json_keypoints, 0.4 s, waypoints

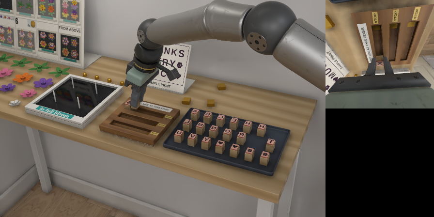R 772 -171 52, 29 -1 -96, 1 100 0, 21. Base. Camera 204 720 705, 40 -74 -55, -89 -45 -4
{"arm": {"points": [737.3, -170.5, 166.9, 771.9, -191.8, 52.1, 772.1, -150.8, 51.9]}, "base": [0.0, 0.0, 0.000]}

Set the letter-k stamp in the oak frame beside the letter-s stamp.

{"arm": {"points": [737.0, -172.1, 160.0, 772.5, -181.8, 45.3, 772.5, -161.8, 45.4]}, "base": [0.0, 0.1, 0.000]}
